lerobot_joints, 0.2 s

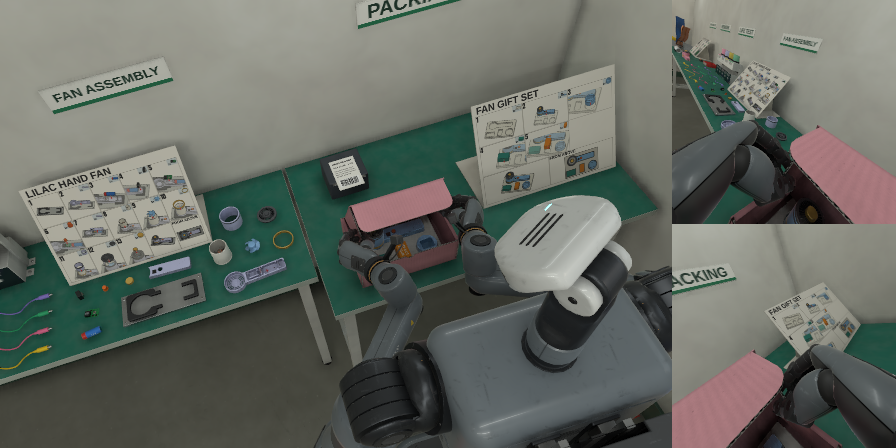R joints 16 37 -58 106 -33 -72 158, 573 -104 933, 74 40 -54, 48 -88 1, 4, tips 16 37 124, 25 61 126, 6 55 124, -14 59 121. L joints -1 20 -40 105 -48 -63 144, 562 127 930, 78 -34 -53, -41 -91 -2, 2, tips 17 -37 123, 25 -58 125, 6 -53 124, -13 -52 120. Torso joints 722. Base. Camera -144 267 2004, 58 -7 -81, -26 -96 -10
{"right_j1.pos": 16.3, "right_j2.pos": 36.9, "right_j3.pos": -58.3, "right_j4.pos": 106.5, "right_j5.pos": -32.9, "right_j6.pos": -72.5, "right_j7.pos": 158.5, "right_grip.pos": 4, "right_thumb_x.pos": 16.4, "right_thumb_y.pos": 37.0, "right_thumb_z.pos": 123.7, "right_index_x.pos": 24.7, "right_index_y.pos": 60.5, "right_index_z.pos": 126.2, "right_middle_x.pos": 5.6, "right_middle_y.pos": 54.7, "right_middle_z.pos": 124.5, "right_ring_x.pos": -13.6, "right_ring_y.pos": 58.9, "right_ring_z.pos": 120.6, "left_j1.pos": -1.3, "left_j2.pos": 19.9, "left_j3.pos": -40.3, "left_j4.pos": 105.0, "left_j5.pos": -47.6, "left_j6.pos": -62.9, "left_j7.pos": 144.2, "left_grip.pos": 2, "left_thumb_x.pos": 17.1, "left_thumb_y.pos": -37.1, "left_thumb_z.pos": 122.8, "left_index_x.pos": 24.5, "left_index_y.pos": -58.5, "left_index_z.pos": 125.3, "left_middle_x.pos": 5.6, "left_middle_y.pos": -53.4, "left_middle_z.pos": 123.7, "left_ring_x.pos": -13.0, "left_ring_y.pos": -52.2, "left_ring_z.pos": 120.2, "t1.pos": 722.3, "forward.pos": 0.0, "left.pos": 0.0, "turn_left.pos": 0.0}

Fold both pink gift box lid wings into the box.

{"right_j1.pos": 11.3, "right_j2.pos": 34.1, "right_j3.pos": -56.5, "right_j4.pos": 102.1, "right_j5.pos": -41.7, "right_j6.pos": -67.2, "right_j7.pos": 164.0, "right_grip.pos": 0, "right_thumb_x.pos": 16.7, "right_thumb_y.pos": 47.6, "right_thumb_z.pos": 120.5, "right_index_x.pos": 23.9, "right_index_y.pos": 47.0, "right_index_z.pos": 121.9, "right_middle_x.pos": 5.6, "right_middle_y.pos": 52.6, "right_middle_z.pos": 123.5, "right_ring_x.pos": -13.7, "right_ring_y.pos": 58.8, "right_ring_z.pos": 120.6, "left_j1.pos": -3.8, "left_j2.pos": 20.8, "left_j3.pos": -40.9, "left_j4.pos": 101.3, "left_j5.pos": -54.5, "left_j6.pos": -58.3, "left_j7.pos": 154.1, "left_grip.pos": 0, "left_thumb_x.pos": 16.5, "left_thumb_y.pos": -45.9, "left_thumb_z.pos": 119.8, "left_index_x.pos": 23.4, "left_index_y.pos": -49.5, "left_index_z.pos": 122.6, "left_middle_x.pos": 5.6, "left_middle_y.pos": -52.8, "left_middle_z.pos": 123.4, "left_ring_x.pos": -13.2, "left_ring_y.pos": -52.0, "left_ring_z.pos": 120.1, "t1.pos": 721.9, "forward.pos": 0.0, "left.pos": 0.0, "turn_left.pos": 0.0}
